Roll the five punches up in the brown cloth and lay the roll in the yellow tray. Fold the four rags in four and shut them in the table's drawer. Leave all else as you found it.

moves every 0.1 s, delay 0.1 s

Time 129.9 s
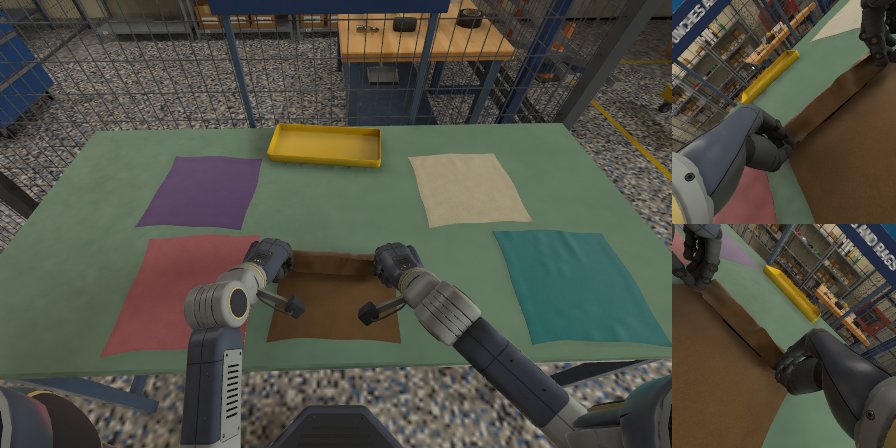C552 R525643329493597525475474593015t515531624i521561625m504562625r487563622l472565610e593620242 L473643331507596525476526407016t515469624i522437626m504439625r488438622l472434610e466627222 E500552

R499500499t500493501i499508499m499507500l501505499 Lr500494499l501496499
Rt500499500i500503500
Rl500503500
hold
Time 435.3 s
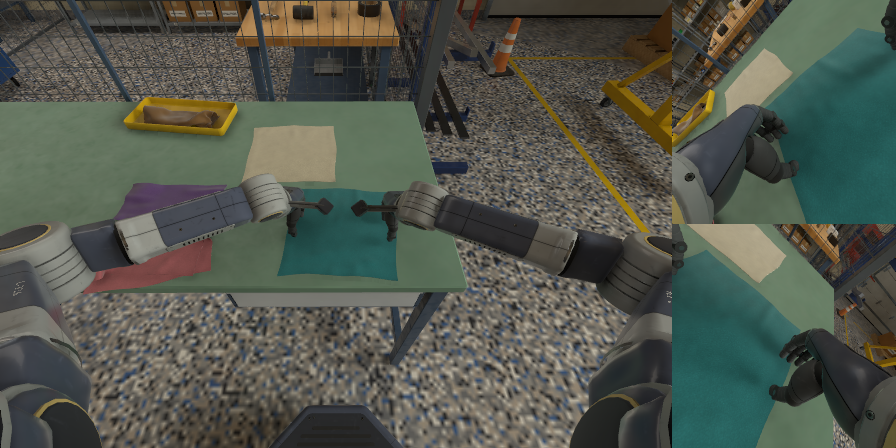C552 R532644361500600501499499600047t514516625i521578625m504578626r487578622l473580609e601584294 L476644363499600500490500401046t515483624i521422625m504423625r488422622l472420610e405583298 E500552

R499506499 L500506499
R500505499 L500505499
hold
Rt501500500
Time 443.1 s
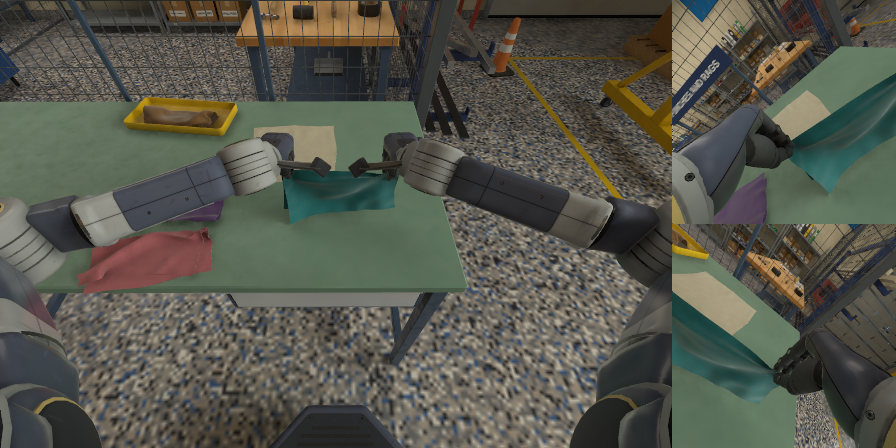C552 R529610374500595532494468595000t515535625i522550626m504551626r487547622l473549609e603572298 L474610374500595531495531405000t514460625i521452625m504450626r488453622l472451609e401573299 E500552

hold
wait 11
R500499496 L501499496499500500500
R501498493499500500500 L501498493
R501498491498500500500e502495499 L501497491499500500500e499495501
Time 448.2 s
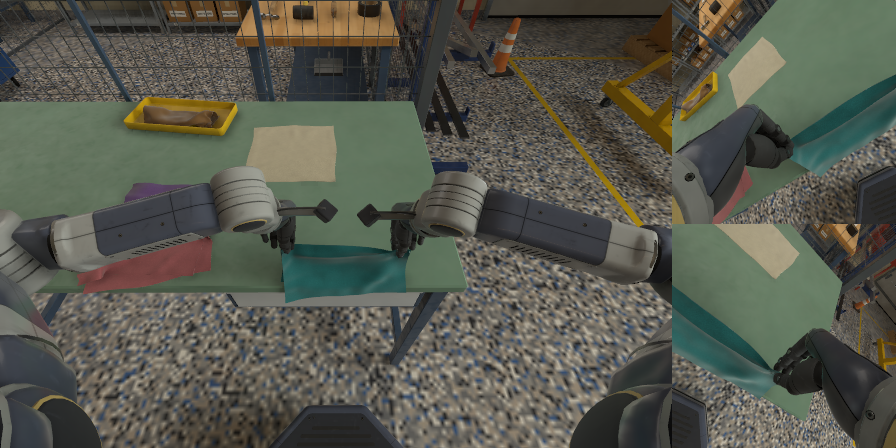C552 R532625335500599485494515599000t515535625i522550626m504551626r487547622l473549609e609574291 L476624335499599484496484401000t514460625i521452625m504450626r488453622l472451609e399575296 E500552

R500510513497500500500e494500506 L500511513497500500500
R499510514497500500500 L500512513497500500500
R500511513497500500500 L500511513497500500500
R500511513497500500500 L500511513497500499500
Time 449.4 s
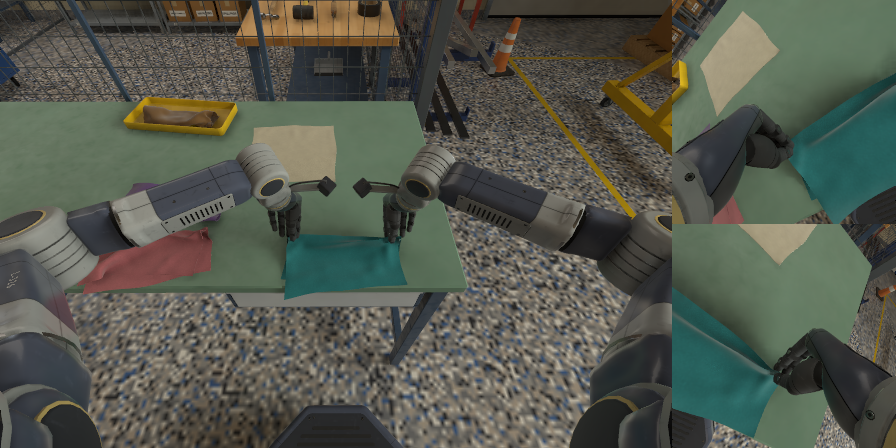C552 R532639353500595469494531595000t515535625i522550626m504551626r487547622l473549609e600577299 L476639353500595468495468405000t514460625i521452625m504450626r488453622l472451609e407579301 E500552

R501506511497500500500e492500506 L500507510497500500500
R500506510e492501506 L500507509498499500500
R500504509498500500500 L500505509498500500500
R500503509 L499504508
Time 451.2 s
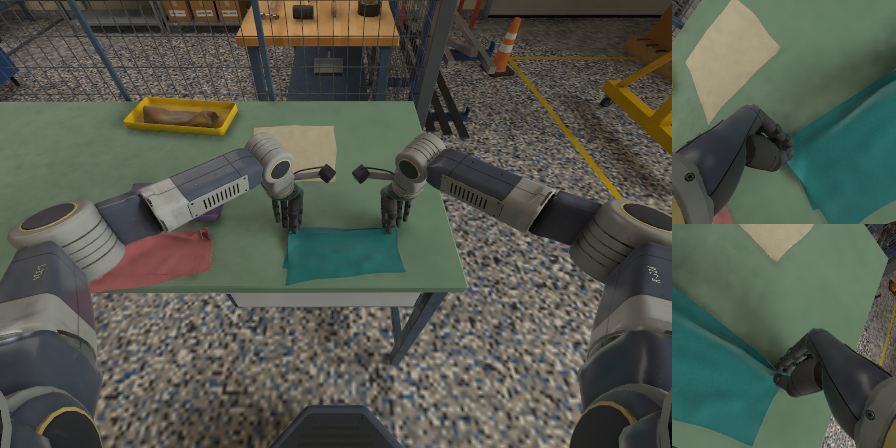C552 R532643361500593463494536593022t515527624i521563626m504565626r487568623l472569610e593578303 L476643360500593463496463407021t515472625i521437626m504436625r487435622l472433610e413580305 E500552

Rt500496500m500505499r501503498l501503499 Li500493499m500494500r500494500
Lr500498500
Rl500501500
hold
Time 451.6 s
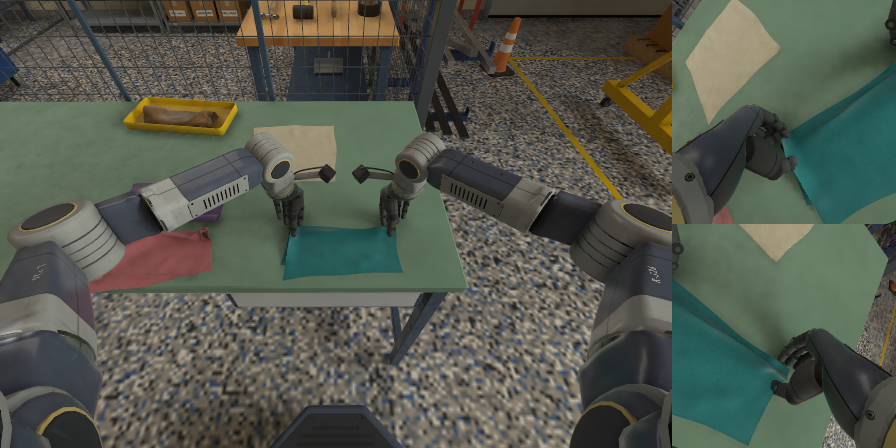C552 R532643361500593463494536593032t515523624i521570625m504570625r488571621l472572609e593578303 L476643360500593463496463407032t515477624i521430625m504430625r487430622l472428610e413580305 E500552

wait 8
R500491502502500500500 L500491502502501500500
R500482503505499500500 L500482503505502499500
R500477498509499501500 L499477498509501499500
R500476491512499501500 L497476491513501500500e482491492
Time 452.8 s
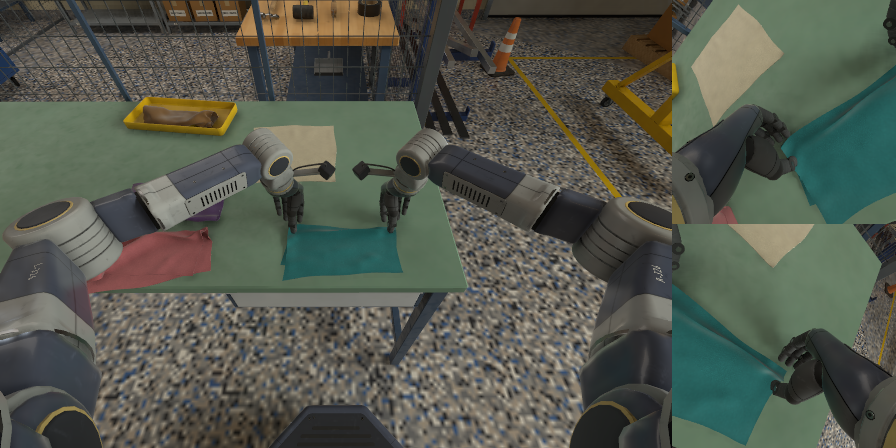C552 R532637362500596470493529595032t515523624i521570625m504570625r488571621l472572609e596576302 L476637361500595469494470405032t515477624i521430625m504430625r487430622l472428610e410578303 E500552

R499477483514500500500e518492488 L495477483515501500500
R499480479514500500500 L494479478514500500500
R498483480513500500500 L494482479513500500500
R499486483511500500500 L495486483511500500500
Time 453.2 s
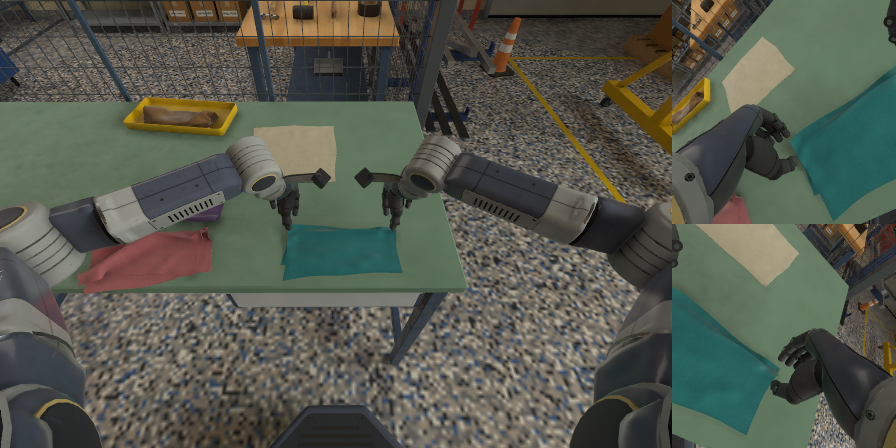C552 R532629356500599489492511599032t515523624i521570625m504570625r488571621l472572609e604574296 L474629355500599489494489401032t515477624i521430625m504430625r487430622l472428610e401576297 E500552

R499492490506500500500 L497492491506500500500
L499498497
R500500499
hold
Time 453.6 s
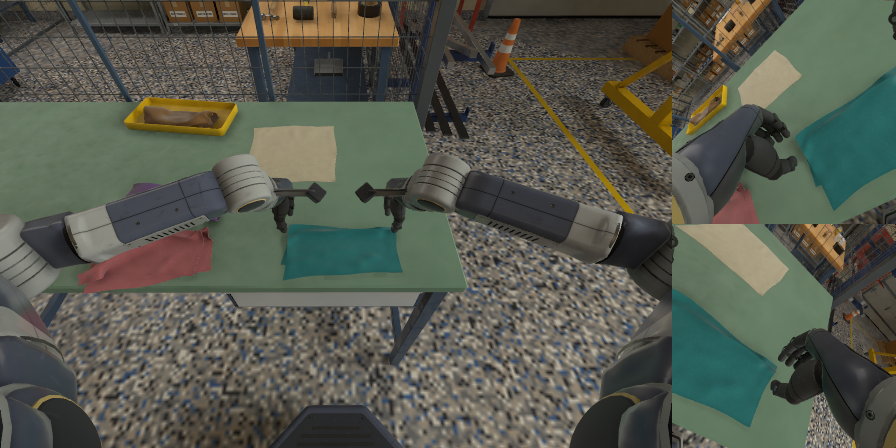C552 R532626353500600497492503600032t515523624i521570625m504570625r488571621l472572609e606574295 L473626353500600497494497400032t515477624i521430625m504430625r487430622l472428610e399577295 E500552

R500499499 L500500498500501500500
L500503494501504500500
L499507491502509500500
L499510489502513499500
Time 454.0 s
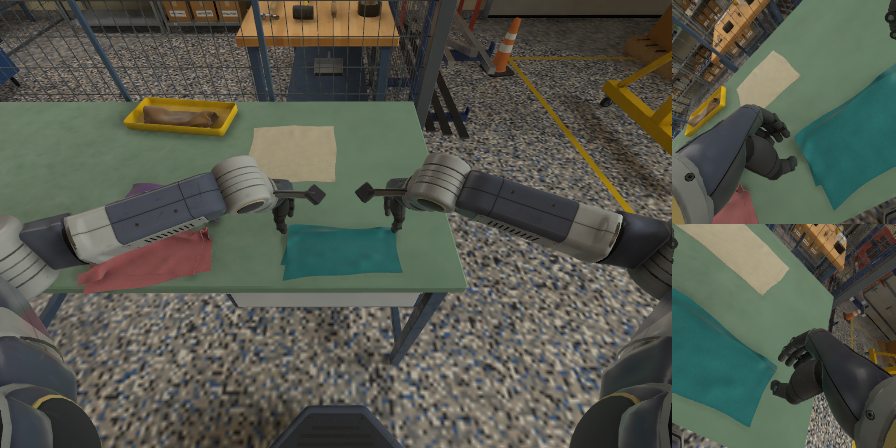C552 R532626353500600496492504600032t515523624i521570625m504570625r488571621l472572609e606574294 L473628351500600498487498401032t515477624i521430625m504430625r487430622l472428610e397578293 E500552

L498512487502515499500e488503485
L498513486502515499500
L499514486502515500500
L499516488502513500500
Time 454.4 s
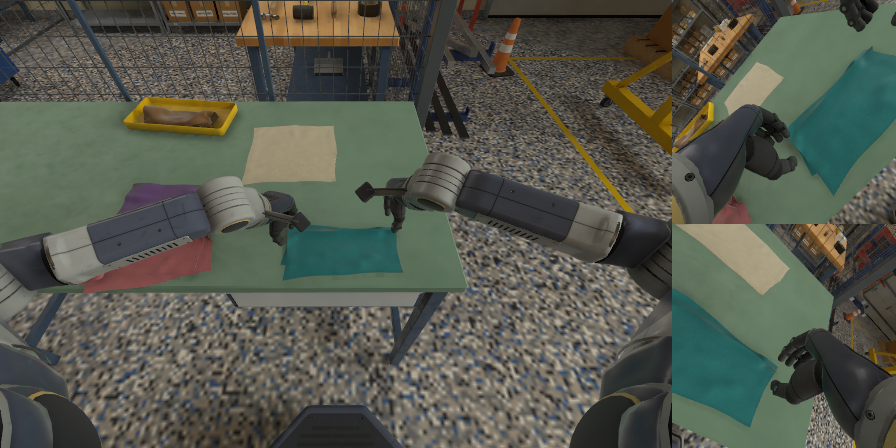C552 R532626353500600496492504600032t515523624i521570625m504570625r488571621l472572609e606574294 L472633346500600500468500405032t515477624i521430625m504430625r487430622l472428610e391579286 E500552

L499517491502511499500
L499517494
L500516497500502500500
L500509499
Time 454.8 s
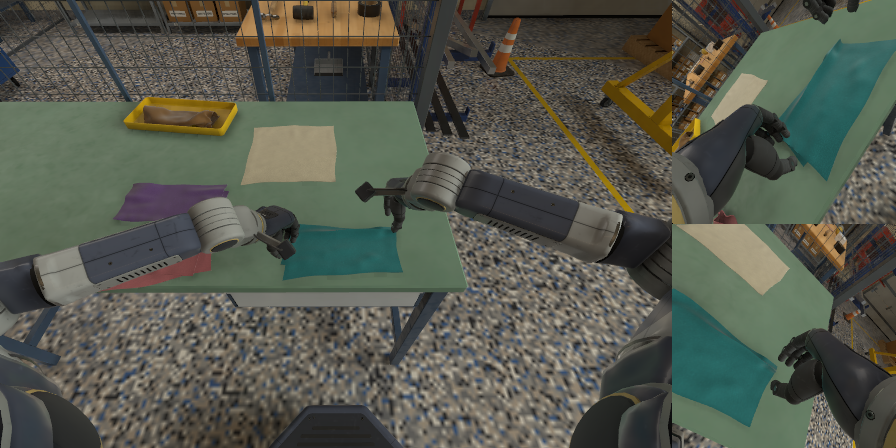C552 R532626353500600496492504600032t515523624i521570625m504570625r488571621l472572609e606574295 L472641343501600502455502411032t515477624i521430625m504430625r487430622l472428610e390583282 E500552

L500503500
L500500499
hold
hold
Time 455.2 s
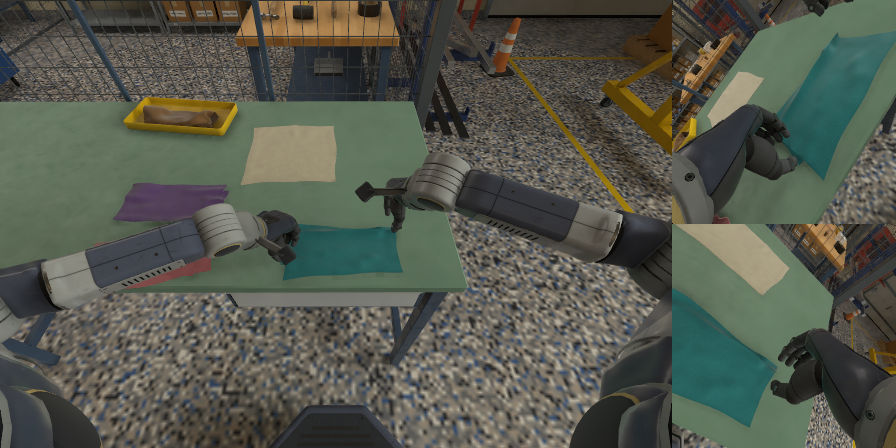C552 R532626353500600496492504600032t515523624i521570625m504570625r488571621l472572609e606574294 L472642343501600502455502411032t515477624i521430625m504430625r487430622l472428610e390583282 E500552

hold
L500502499
L500504499e501500501
L500505499e501500501
L500505499e502502501
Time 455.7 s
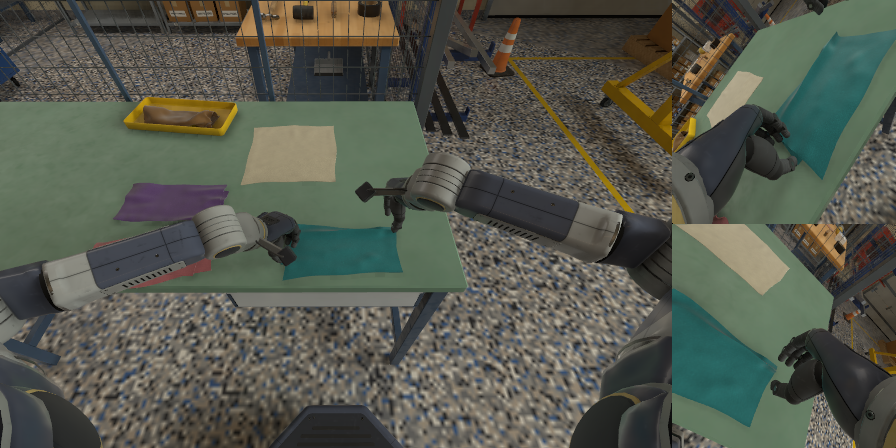C552 R532626353500600496492504600032t515523624i521570625m504570625r488571621l472572609e606574294 L472644343501600502455502411032t515477624i521430625m504430625r487430622l472428610e390583282 E500552

L500506499e501504500
L500505499e501503500
L500503499
hold
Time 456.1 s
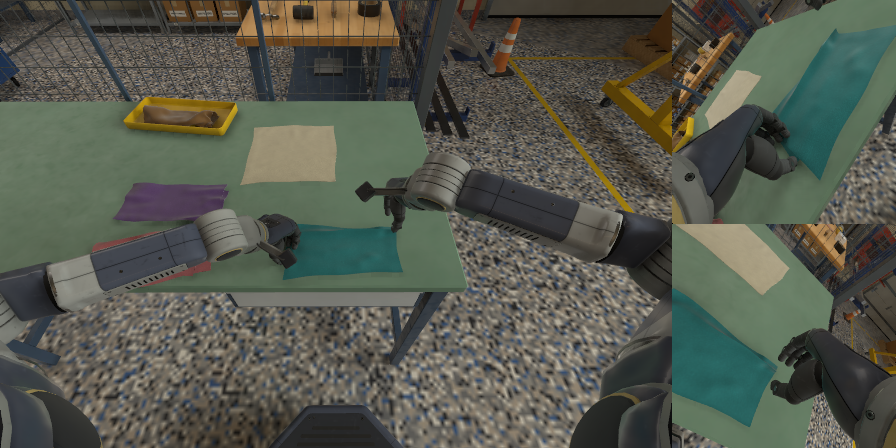C552 R532626353500600496492504600032t515523624i521570625m504570625r488571621l472572609e606574295 L472645343501600502455502411032t515477624i521430625m504430625r487430622l472428610e390584282 E500552

Li499500500
hold
Lt501504500i499495500m500496500r500495500l500496500
L499503501500498500500t501514500i500485500m500485500r500489500l501488500
L500503502500496500500t501523499i500476499m500479500r500485500l501484500
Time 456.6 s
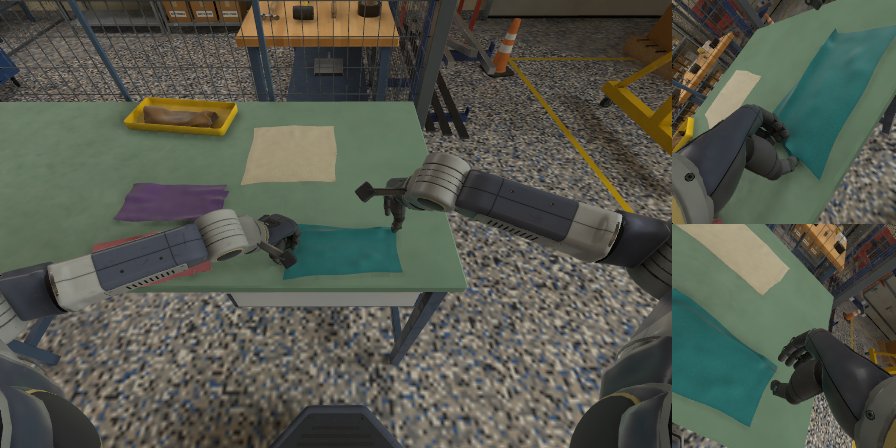C552 R532626354500600496492504600032t515523624i521570625m504570625r488571621l472572609e606574295 L472646344501600502456502410034t515477624i520428625m504428625r487427622l472425610e391585282 E500552

L500503502500496500500t501525499i500477499m499477499r500487500
L500503501500496500500t500521498i500489499m499483498r500491500
L500502502500496500500t500514499i500502501m500489499l500497499
L500502502500496500500t500502500i500504501m500496500r500500499l499499500
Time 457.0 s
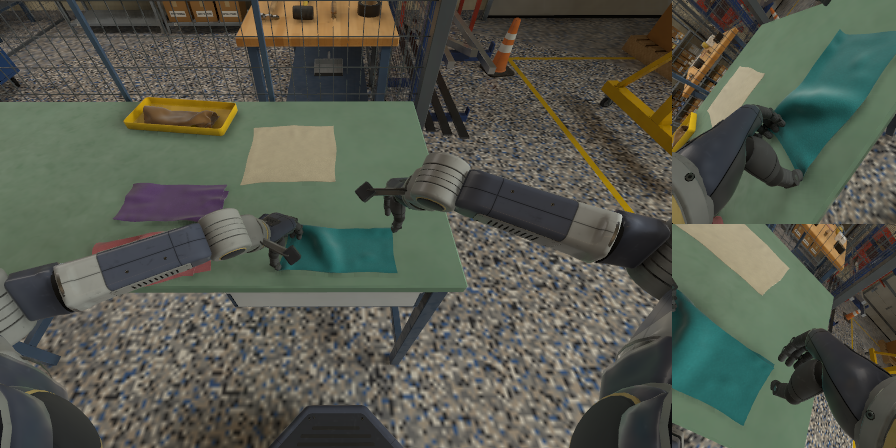C552 R532626353500600496492504600032t515523624i521570625m504570625r488571621l472572609e606574295 L472646345501600502461502408083t515502623i521405624m503404624r487412622l473412610e392586283 E500552

L500501502501496500500t500481501i500509501m501507501
L500501502501496500500t501466500i500514501m500512501l500501500
L500502502500496500500t502461497i500517500m500513501
L500503503500496500500i500513499m500512500r500505500l500504500
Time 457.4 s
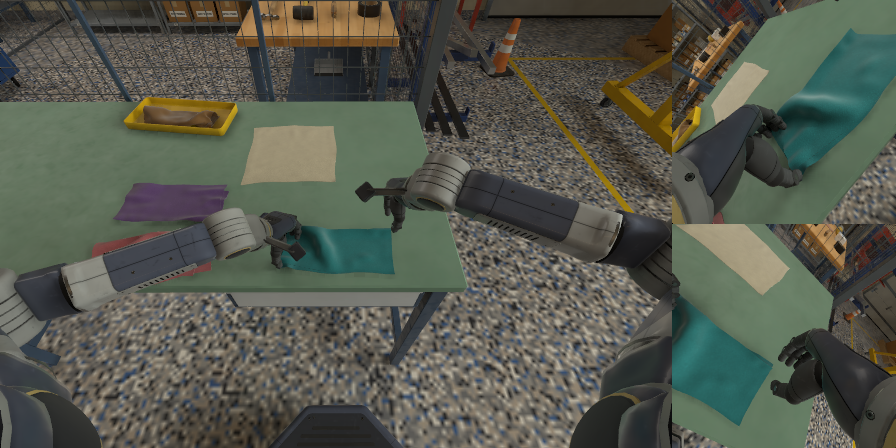C552 R532626354500600496492504600032t515523624i521570625m504570625r488571621l472572609e606574295 L472646347501600502467502406045t515477624i521420626m504413625r487413621l473412609e393588284 E500552

L499502503500496500500t501488497i500511498m500512499r500512501l500511500
L499502502500495500500t499500500i500508499m500511500r500515501l500514500
L499502502500495500500t499505502r500512500l500512500
L499501501500496500500t499506502i500501500r500508500l500507500
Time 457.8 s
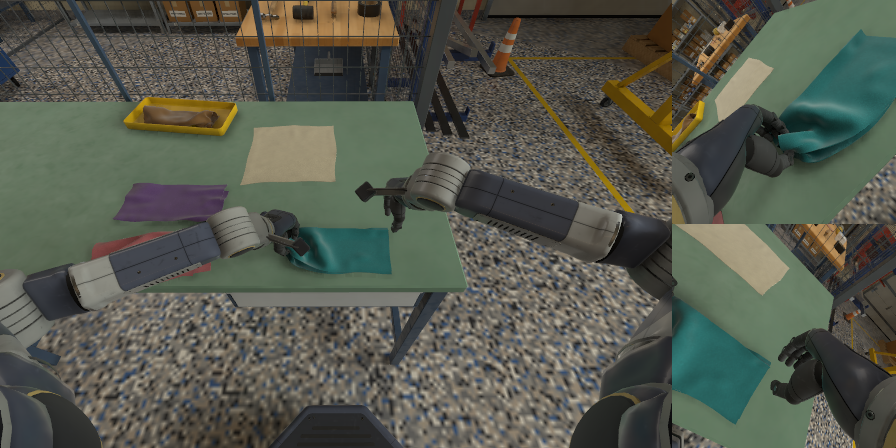C552 R532626353500600496492504600032t515523624i521570625m504570625r488571621l472572609e606574295 L472646348501600503473503404023t516466621i521430624m504425624r487426622l473424609e395590284 E500552

Lt499505502m500503501r500505500l500505500
Lt499505501r500504500
Ll500503500
L499502499t500504501i500500501r500502500
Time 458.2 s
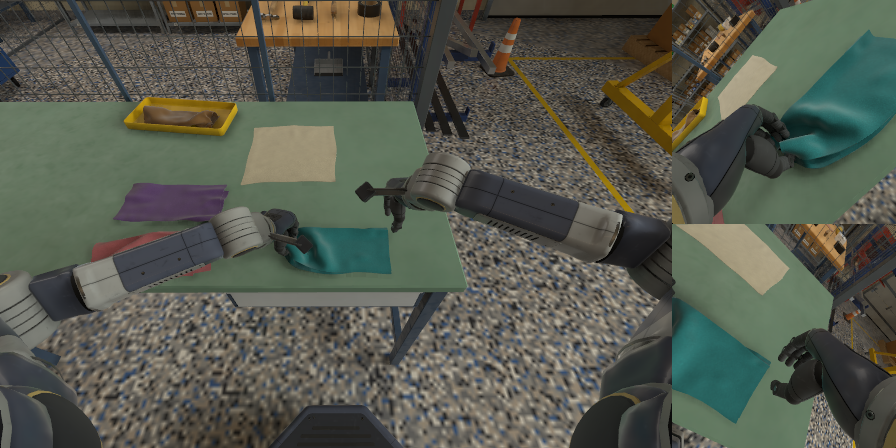C552 R532626353500600496492504600032t515523624i521570625m504570625r488571621l472572609e606574295 L472646349501600503475503403027t515471623i521430625m504429625r487434622l472432609e395590284 E500552

hold
L499501499t500504501
L499496499499499501500t500503501r500501500l500501500
L499490499m500501500
L499483499500498500500e498490505
L499479499500497500500t500505500i500497500m500498500r500492500l500492500
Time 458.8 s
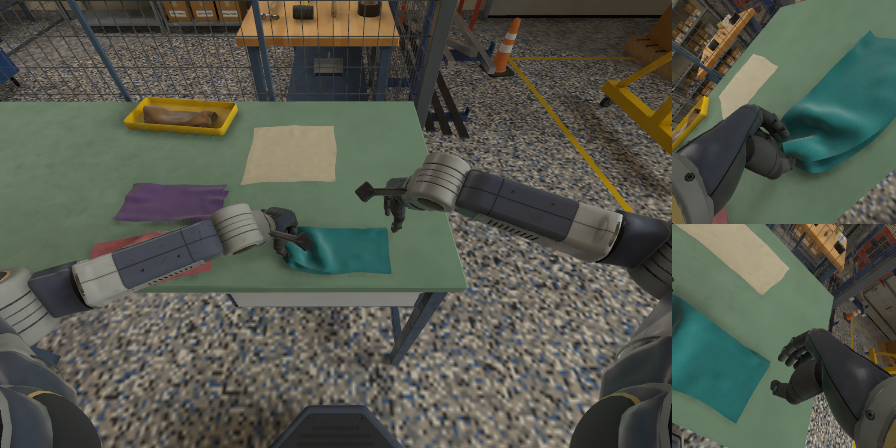C552 R532626353500600496492504600032t515523624i521570625m504570625r488571621l472572609e606574294 L471642348500600502477502403029t515474624i521430625m504429625r487435622l472433609e395588285 E500552

L499477501499496500500t500513500i500488500m500489500r500486500l500485500
L499478503499494500500t500520500i500481500m500484500r500479500l499479499
L500479505499493500500m500485500l501486499
L500480507499492500500r500490500
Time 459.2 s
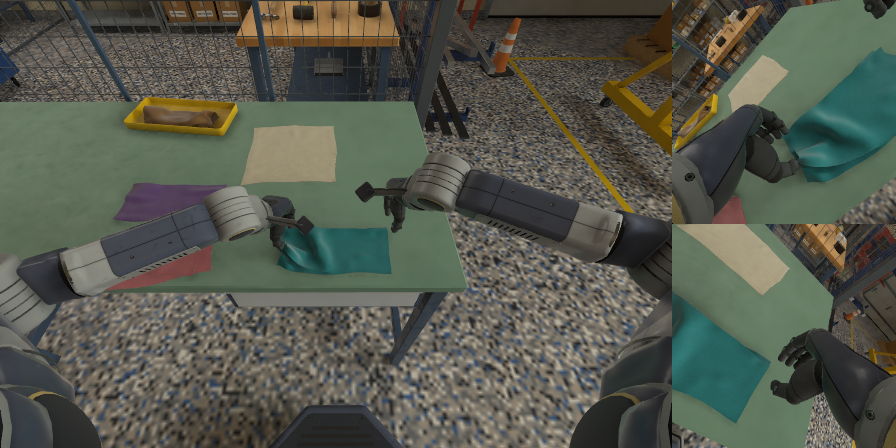C552 R532626353500600496492504600032t515523624i521570625m504570625r488571621l472572609e606574295 L471633350500600501484501401058t515489624i521416626m504417625r487417622l472414609e396585289 E500552

L499482507499492500500l501499500e506489513
L499486505500494500500
L500492503500497500500
hold
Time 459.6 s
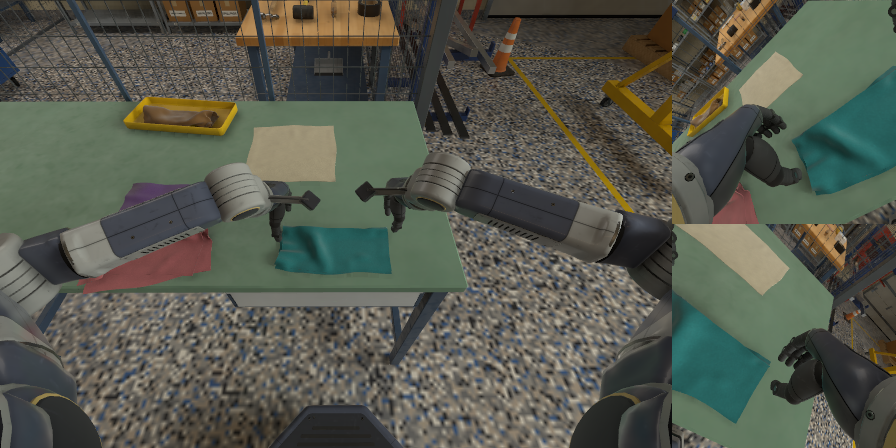C552 R532626353500600496492504600032t515523624i521570625m504570625r488571621l472572609e606574294 L471626352500600500494500400069t515495624i521411625m504411625r487411622l473411609e397581292 E500552

L500499499l500499500
hold
Ll500498500
B506503500
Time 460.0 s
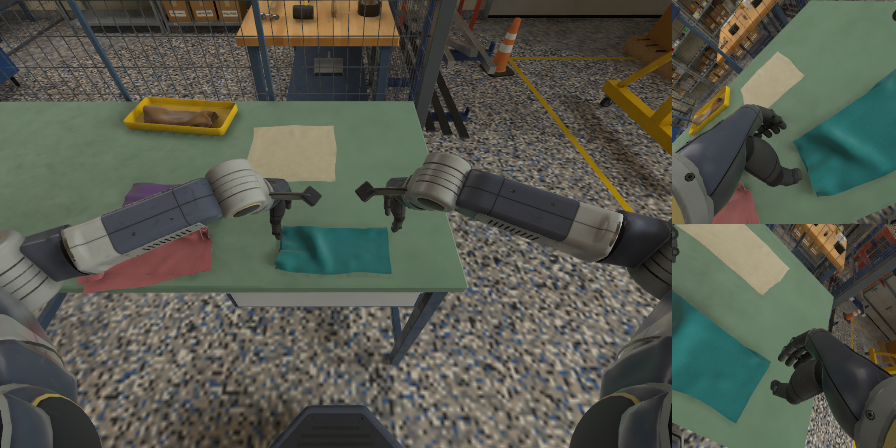C552 R532626353500600496492504600032t515523624i521570625m504570625r488571621l472572609e606574294 L471626353500600500494500400069t515495624i521411625m504411625r487411622l473410609e397581292 E500552

B516509500
B527515500
B536519500
B543523501
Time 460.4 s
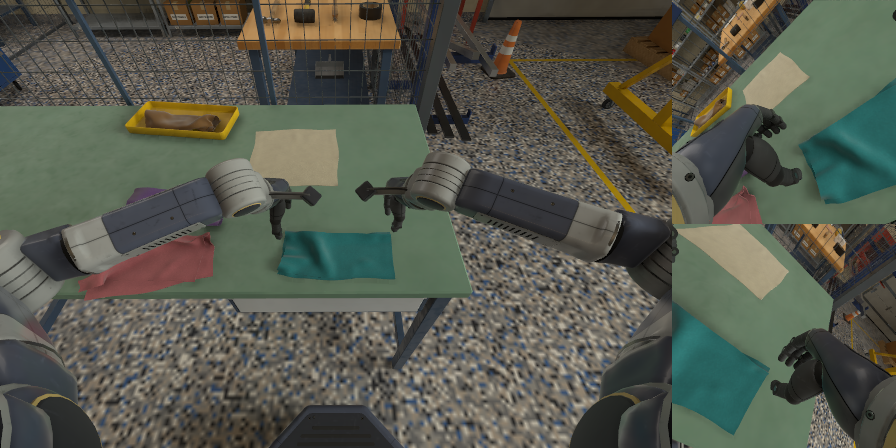C552 R531626354500600496492503600032t515523624i521570625m504570625r488571621l472572609e605574296 L471626353500600500494500400069t515495624i521411625m504411625r487411622l473411609e397581294 E500552

B547526501
B549527500
B548526500
B545524500
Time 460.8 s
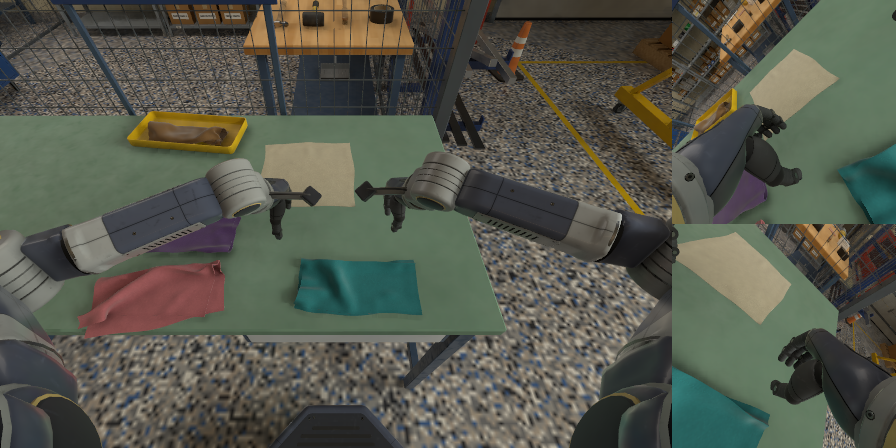C552 R532626353500600496492504600032t515523624i521570625m504570625r488571621l472572609e604574297 L471626353500600500494500400069t515495624i521411625m504411625r487411622l473411609e396581295 E500552

B539521500
B531517500
L501498497 B521511500
B511505500
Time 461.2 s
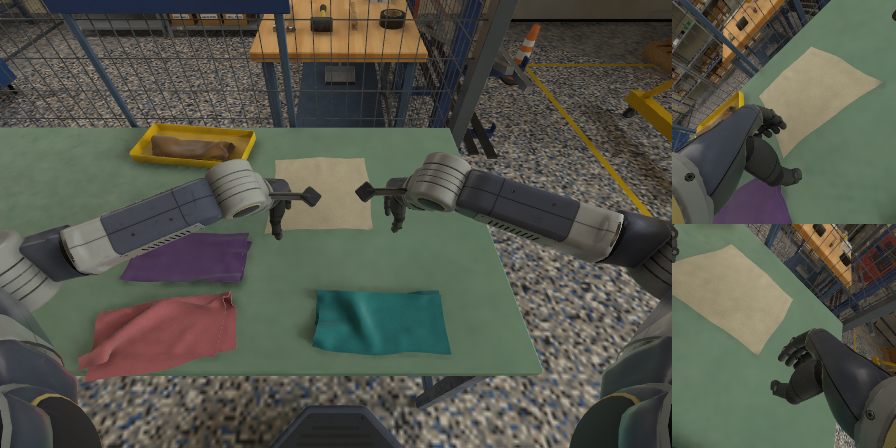C552 R532626352500600496492504600032t515523624i521570625m504570625r488571621l472572609e607574293 L471626352501600500494500400069t515495624i521411625m504411625r487411622l473411609e398581291 E500552

hold
hold
hold
hold
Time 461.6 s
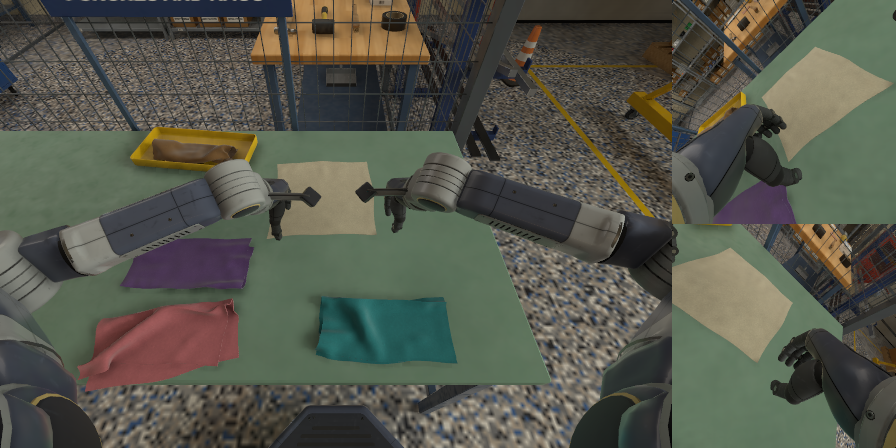C552 R532626353500600497492503600032t515523624i521570625m504570625r488571621l472572609e606574295 L471626352500600500494500400069t515495624i521411625m504411625r487411622l473411609e397581293 E500552

hold
hold
hold
hold
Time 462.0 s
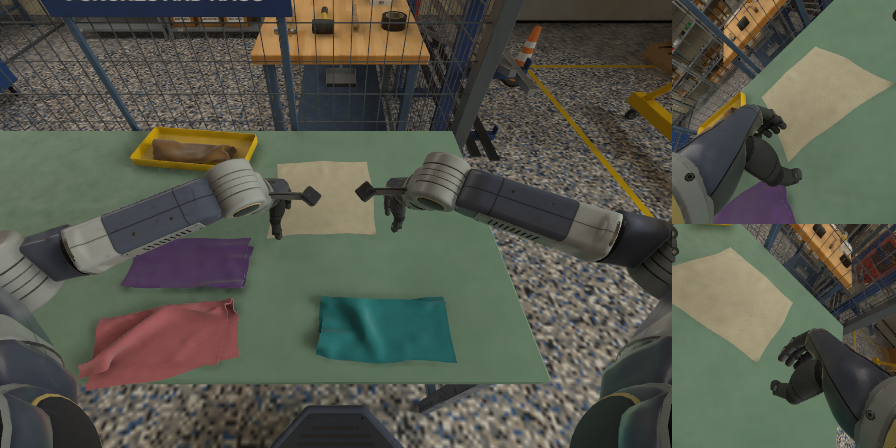C552 R532626353500600496492504600032t515523624i521570625m504570625r488571621l472572609e606574294 L471626352500600500494500400069t515495624i521411625m504411625r487411622l473411609e397581292 E500552

R498499507 L499499507t500493500i500505500m500506500r500505500l500504500
R494500518501500500500 L496500517501499500500t500487500i500512500m500512500r500511500l500511500
R491501526502499500500 L495501525t500487500m500512500r500511500
R490501530 L494500529501499500500t500489500i500512500m500512500r500512500
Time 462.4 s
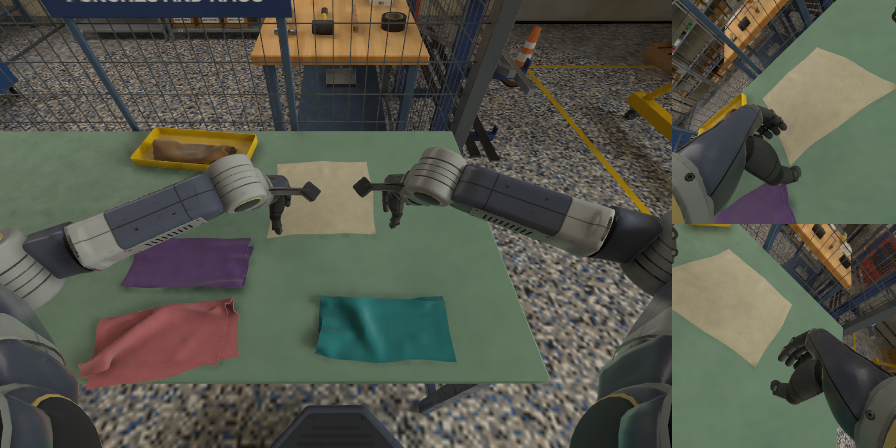C552 R529626361500600497492503600032t515523624i521570625m504570625r488571621l472572609e602574298 L470627359500600500495500400048t515485624i521421626m504421625r487420622l473421610e399581294 E500552

R490500531502500500500e482497516 L494499530501499500500t500499500i500501500m500501500r500506500l499503499e508494510
R490499531503500500500e481496516 L494500530501498500500t501490498i500506499m500503499r500506499l499505500e508494510
R490499531503499500500e480497515 L494500530502498500500t500498500i500505500m500504500e510496510
R490500532e479499514 L494499530t500497500i500505500m500505500l500503500e511497510
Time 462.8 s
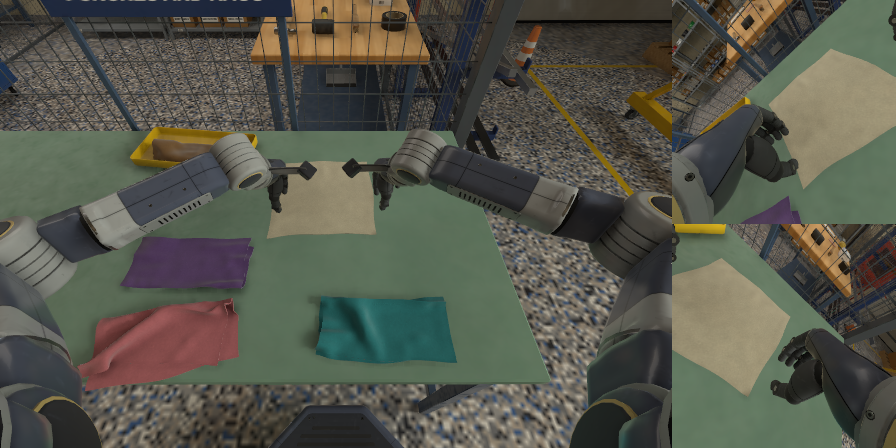C552 R526626373500600500491500600032t515523624i521570625m504570625r488571621l472572609e594573304 L467627371500600501497501400036t515477623i521427625m504426625r487428622l472425609e402578298 E500552

R490500532502500500500e477499514 L494499530502499500500t500497500i500502500m500501500r500501500e512497510
R490500530503500500500e477500513 L494500529502498500500t501483496i500508498m500504499e513497511
R492500526e480500510 L495500525t500498500i500502500m500501500
R494500520502500500500e483500508 L496499519501499500500t500493498i500505499m500504499
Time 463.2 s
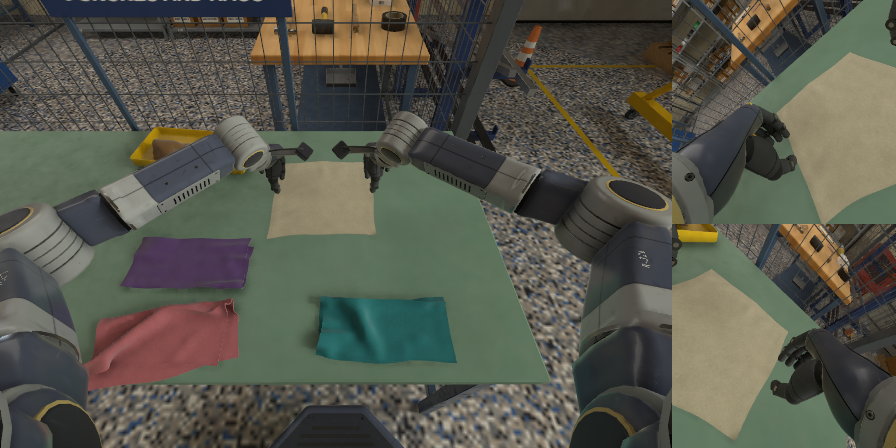C552 R521627388500600502491498600032t515523624i521570625m504570625r488571621l472572609e585572310 L464627386500600503499503400019t516467622i521434624m504431625r487429621l472427609e407577302 E500552

R496499510 L498498510t499509502i500496501m500499500
R499499502
Lm500498501
Lt500503501
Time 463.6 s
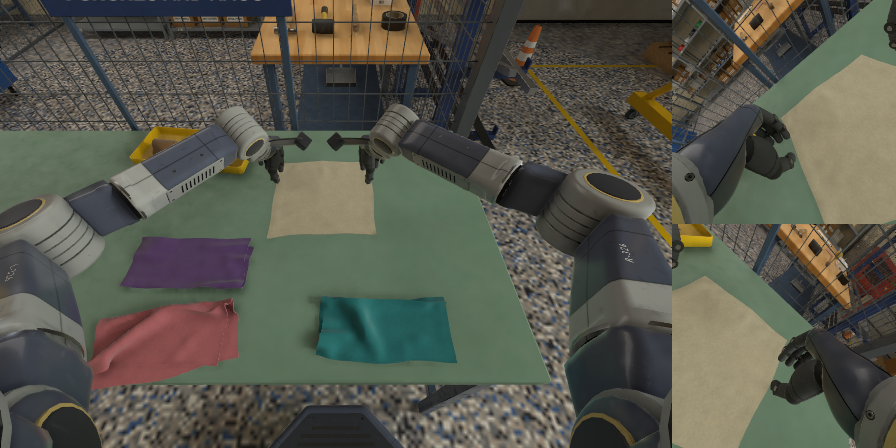C552 R520627391500600503491497600032t515523624i521570625m504570625r488571621l472572609e582572311 L464627389500600503499503400029t515475624i521431625m504430625r487429621l472427609e409576303 E500552

hold
hold
R501508499 L500509499499500500500
R502517499499500500500 L500518499
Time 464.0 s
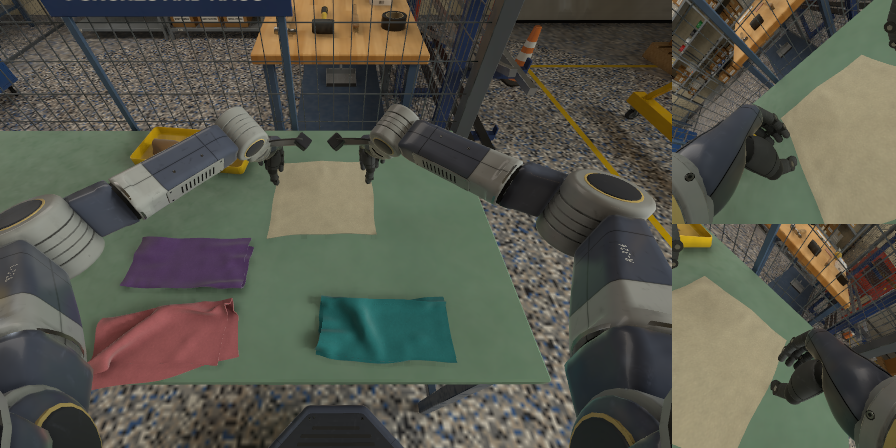C552 R520628391500600503491497600032t515523624i521570625m504570625r488571621l472572609e582573311 L464628389500600503499503400031t515476624i521431625m504430625r487429621l472427609e409577303 E500552

R503523498498500500500 L500523499499500500500
R503524498498500500500 L499524499499500500500
R501522499 L499523499499500500500
R500519499e494507500 L500520499
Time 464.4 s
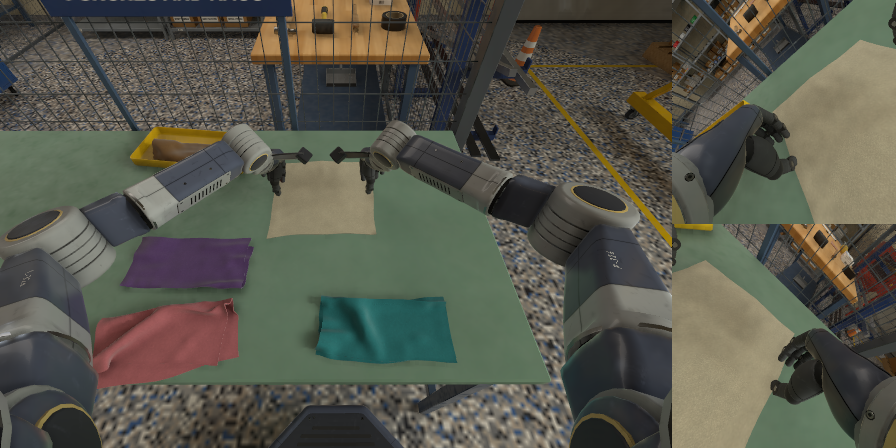C552 R521640391500600501491499600032t515523624i521570625m504570625r488571621l472572609e581578310 L463640389500600501499501400031t515476624i521431625m504430625r487429621l472427609e411582302 E500552

R500511498 L500511499
hold
L501499498
R500499499
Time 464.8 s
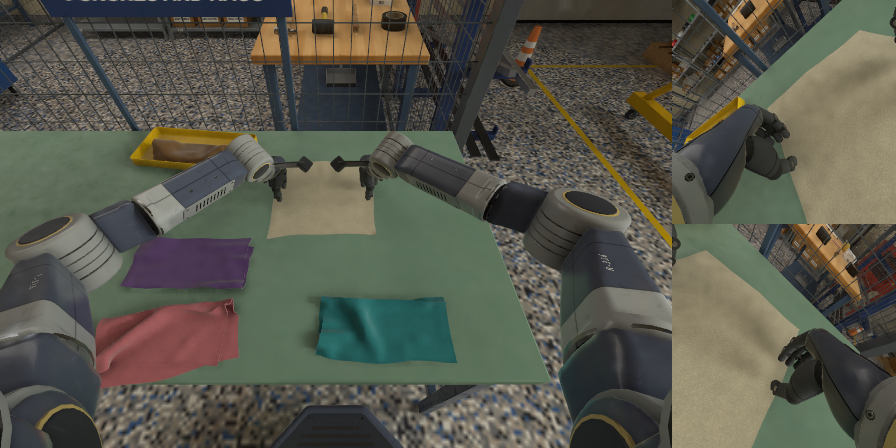C552 R521642391500600501491499600032t515523624i521570625m504570625r488571621l472572609e580579310 L464642389500600501499501400031t515476624i521431625m504430625r487429621l472427609e411584302 E500552

L500500499
R500501499 L500502499
R500503499 L500503499
R500505499 L500504499
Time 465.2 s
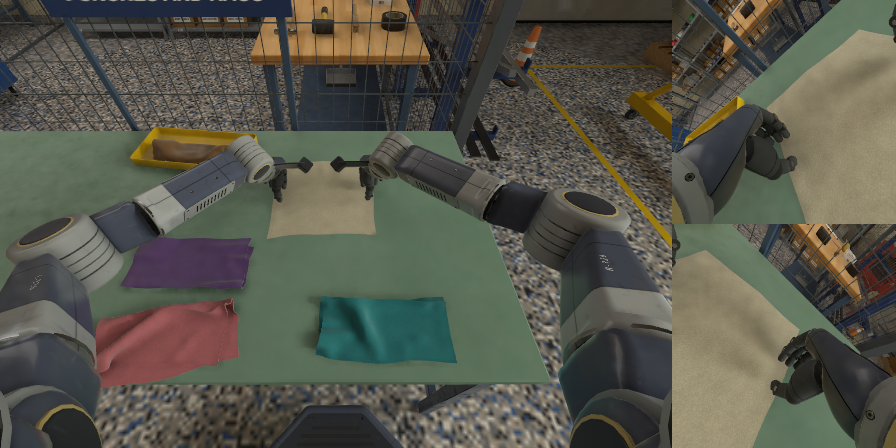C552 R521643391500600501491499600032t515523624i521570625m504570625r488571621l472572609e580579310 L463643389500600501499501400031t515476624i521431625m504430625r487429621l472427609e412584302 E500552

R500506499 L500505499
R500505498 L501505499
R501504498 L501504499e502499502
R501502499 L500502499
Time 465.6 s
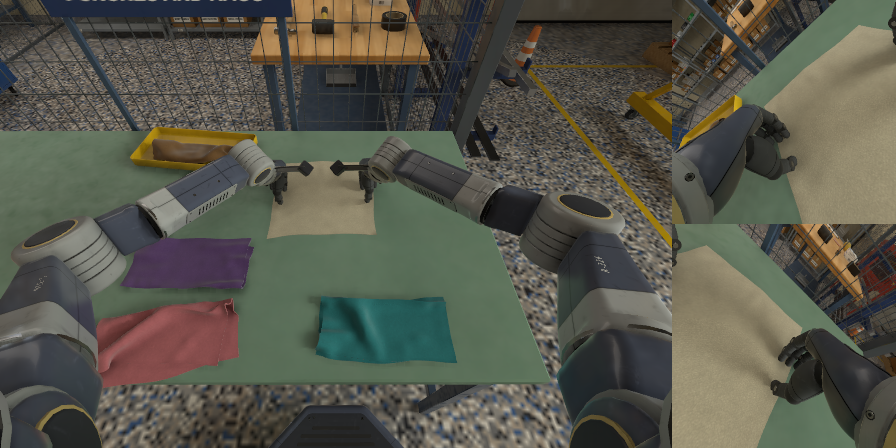C552 R521645391500600501491499600032t515523624i521570625m504570625r488571621l472572609e580581309 L464645389500600501499501400031t515476624i521431625m504430625r487429621l472427609e412585302 E500552

hold
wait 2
Rt499505500i500496500m500496500r500496500l500495500 Lt500495500i500505500m500505500r500505500l500505500
hold
Ri500496500m500496500r500496500l500495500 Lt500495500i500505500m500505500l500505500
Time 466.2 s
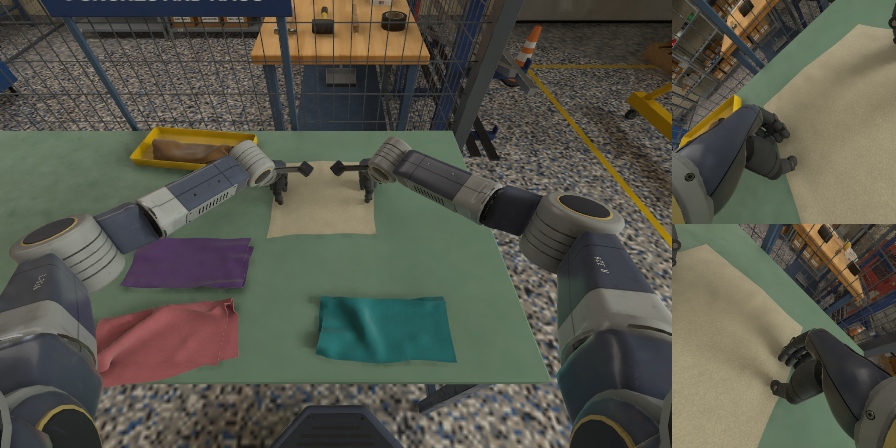C552 R521645391500600501491499600026t515526624i521567625m504567625r488568621l472569609e579581310 L464645389500600501499501400024t515473624i521434625m504434625r487433621l472431609e412585302 E500552

Rt500504500i500495500m500496500r500496500l500495500 Lt500495500i500505500m500505500r500505500l500505500
Rt500504500m500496500r500496500l500495500 Li500505500m500505500l500505500
Rt500504500i500495500m500496500r500496500l500494500 Lt500496500i500505500m500505500r500505500l500505500
Rt500504500i500495500m500496500r500496500l501494500 Lt500495500i500505500m500505500r500505500l501505500
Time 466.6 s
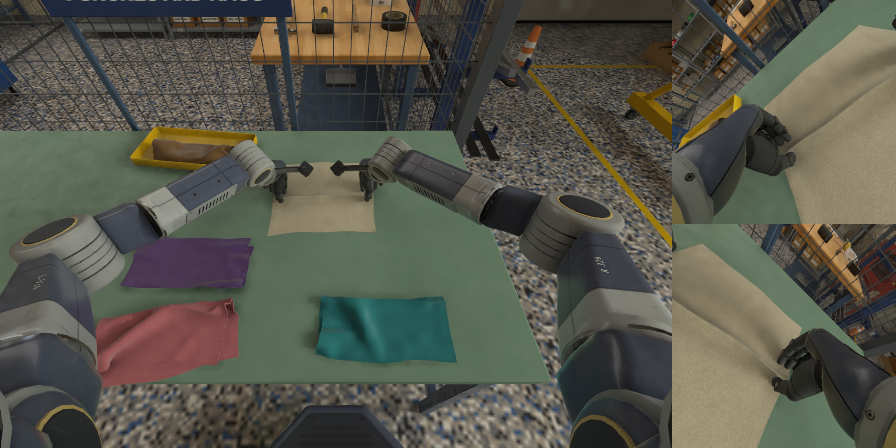C552 R521645391500600501491499600017t515530624i521562625m504563625r488563621l472563609e579581310 L464645389500600501499501400014t516468625i521440625m504439625r487438621l472437609e412585302 E500552

Rt500504500i500495500m500496500r500496500l501494500 Li500505500m500505500r500505500l501505500
Rt500504500i500495500m500495500r500496500l500494500 Lt499495500i500505500m500505500r500505500l500505500
Rt500504500i500494500m500495500r500496500l500495500 Lt499495500i500506500m500506500r500505500l500505500
Rt500505500i500494500m500495500r500496500l500495500 Lt499495500i500506500m500506500r500505500l500505500
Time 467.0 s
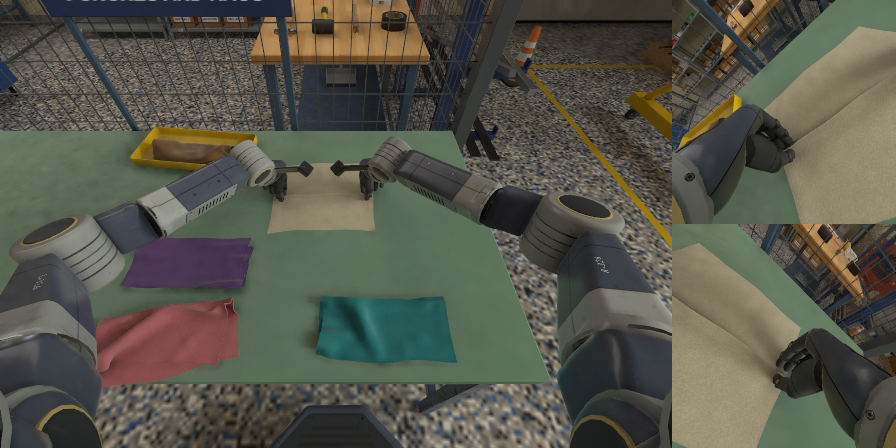C552 R521645391500600501491499600008t515534624i521557626m504557625r488558621l472555609e579581310 L464645389500600501499501400003t515464625i521445626m504445626r487444622l472443609e412585302 E500552

Rt500505500i500493500m500495500r500496500l500494500 Lt500494500i500507499m500506500r500505500l500505500
Rt500505500i500493499m500495500r500496500 Lt500492499i500507498m500506499r500505500l500505500
Rt500505500i500493498m500495500r500496500 Lt500493498i500505498m500503499r500506500l500505500
Rt500506500m500495500r500495500 Lt500488496i499508497m500504498
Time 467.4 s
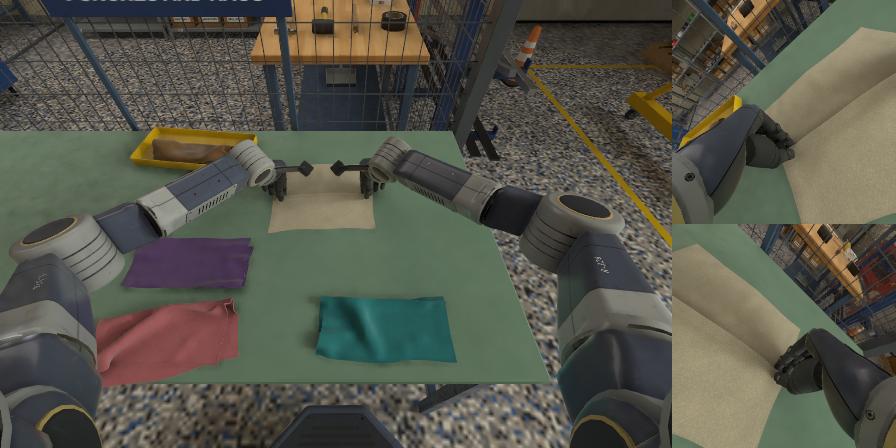C552 R521645391500600501491499600000t515538625i522552626m504553626r488554621l472550609e579581310 L464645389500600501499501400000t515463626i521448626m504449626r487450622l472448609e412584302 E500552

Rt500505499i499497499r500495500 Lt501484495i499510497m500504498
Rt500508497i499494498m500498498r500495500 L500501499
Rt501513496i498491497m500498498
Rt501514495i499490496m500497498
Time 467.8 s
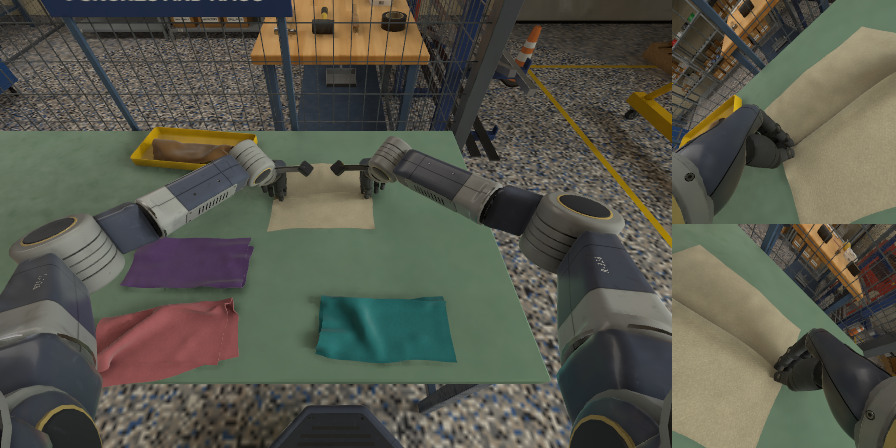C552 R521645391500600501491499600000t515538625i522551626m504550625r488548622l472549609e579581310 L464645389500600501499501400000t515463626i521449626m504449626r487453622l472451609e412584302 E500552

Rm500497499
hold
hold
hold
hold
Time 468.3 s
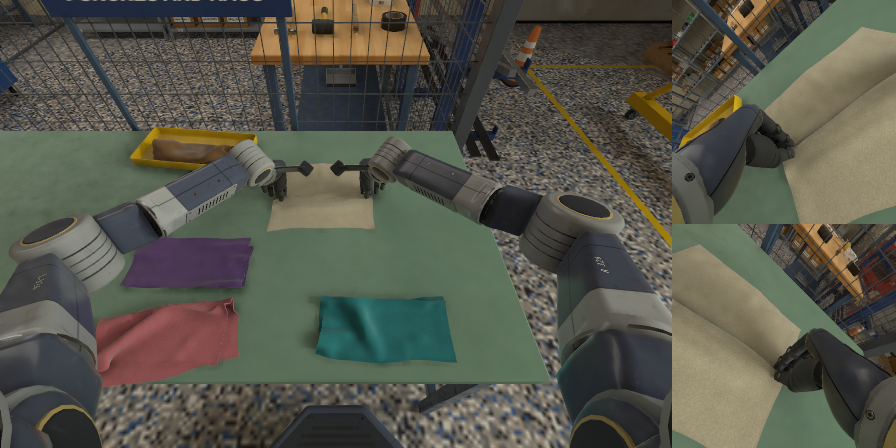C552 R521645391500600501491499600000t515539625i522551626m504549625r488547622l472549609e579581310 L464645389500600501499501400000t515463626i521449626m504449626r487453622l472451609e412584302 E500552

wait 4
R500497499 L500498499
R500493499 L500494499
R500489499 L500490499i499509497
R499487499 L501487499
R499485498 L501485498
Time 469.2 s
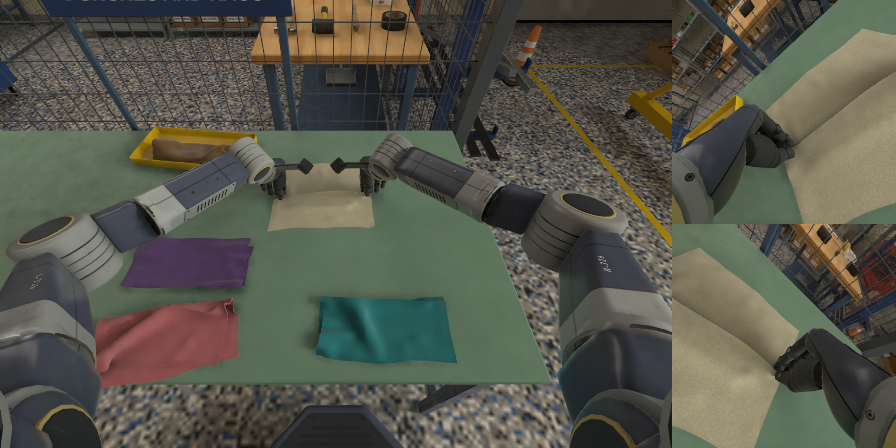C552 R521642391500600501491499600000t514541624i522551626m504548625r488547622l472549609e580579309 L464642389500600501499501400000t515463626i522449626m503449626r487453622l472451609e411583302 E500552

R499484498e500490503 L501484498
R500482499 L501482499
R500481499 L501481499
R500480499501500500500 L501481499501500500500
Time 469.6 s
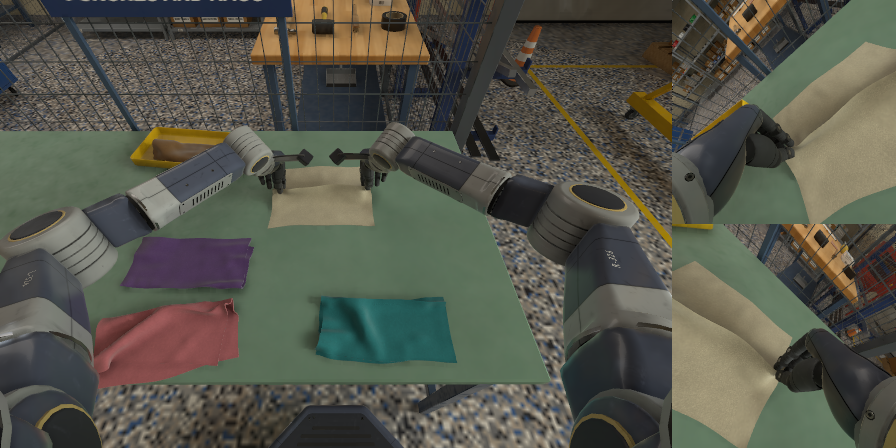C552 R520635391500600501491499600000t514541624i522551626m504548625r488547622l472549609e581575310 L464635389500600501499501400000t515463626i522449626m503449626r487453622l472451609e410580303 E500552

R500480498502500500500 L501480499502500500500e498489503
R500480498503500500500 L501480498503500500500
R501480499503500500500 L501480498503500500500
R501479499503500500500 L501480498503501500500
